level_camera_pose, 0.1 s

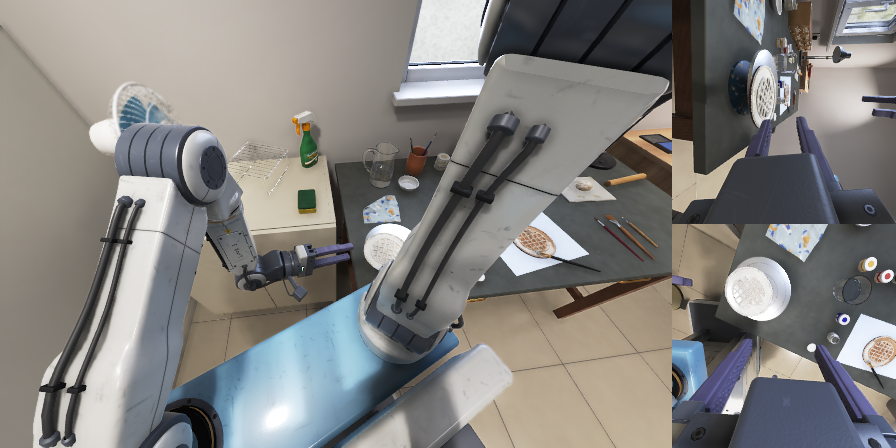R 272 336 378, 0 100 0, 88 0 48, 80. L 28 524 319, 91 23 35, 18 -97 17, 31. Camera 1428, 0 78 62, 100 0 0
R568584345500600500588500548080 L507631330591523535518403517031

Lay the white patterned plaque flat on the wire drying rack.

L512637330589507545505400505031
